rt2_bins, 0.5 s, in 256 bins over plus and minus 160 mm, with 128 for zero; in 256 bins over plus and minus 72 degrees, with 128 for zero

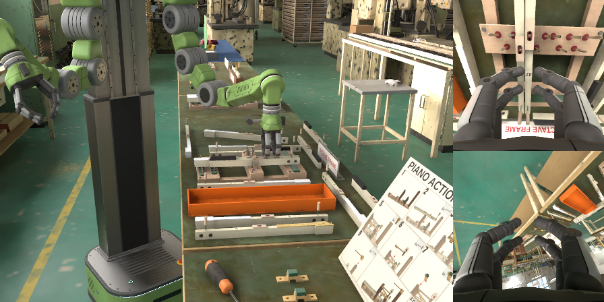R 469 -464 310, 53 24 -82, -8 97 24, 22, tips 18 -19 146, 18 19 146, -18 19 146, -18 -19 146. L 566 259 75, 1 2 -100, -86 51 0, 15, tips 18 17 146, 18 -14 146, -18 -17 146, -18 17 146. Base. Camera 1706 -781 634, -76 56 -34, 59 80 0

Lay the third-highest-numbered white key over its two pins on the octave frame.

0 128 128 128 128 128 128 211 128 128 128 128 128 128 128 128 128 128 128 128 128 128 128 128 128 128 201 128 127 129 128 125 129 128 128 128 128 127 128 128 128 128
